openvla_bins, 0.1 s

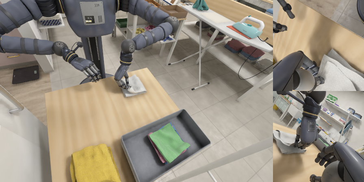R -222 -73 684, 37 75 54, 81 3 -59, 30, tips 15 24 125, 21 70 125, 4 70 125, -13 70 122, -28 72 109. L -58 -34 736, 40 73 55, 88 -48 -1, 0, tips 15 -41 125, 21 -55 127, 5 -52 128, -13 -47 122, -28 -49 109. Base. Camera 1389, 12 -62 -77

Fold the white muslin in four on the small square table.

128 128 128 128 128 128 81 128 128 128 128 128 128 128 128 128 128 128 128 128 128 128 128 128 128 128 128 128 0 128 128 128 128 128 128 128 128 128 128 128 128 128 128 128 128 128 128
